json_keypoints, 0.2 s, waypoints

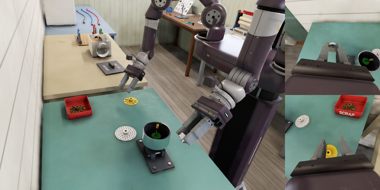R 414 -350 76, 71 27 -65, 36 -93 1, 44. L 520 190 235, 82 0 -58, -17 -95 -25, 27. Base. Camera 863 479 620, -48 -71 -52, -85 53 6
{"right": {"points": [328.6, -382.8, 153.4, 402.6, -320.8, 75.3, 425.6, -380.1, 75.9]}, "left": {"points": [421.8, 189.7, 304.6, 515.6, 167.6, 229.5, 523.7, 212.3, 241.0]}, "base": [0.0, 0.0, 0.000]}

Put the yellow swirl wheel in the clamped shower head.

{"right": {"points": [276.4, -376.3, 147.3, 348.7, -312.4, 68.6, 373.4, -374.2, 69.3]}, "left": {"points": [422.3, 189.3, 305.3, 518.0, 179.7, 232.7, 521.6, 199.6, 237.9]}, "base": [-0.3, 0.2, 0.000]}
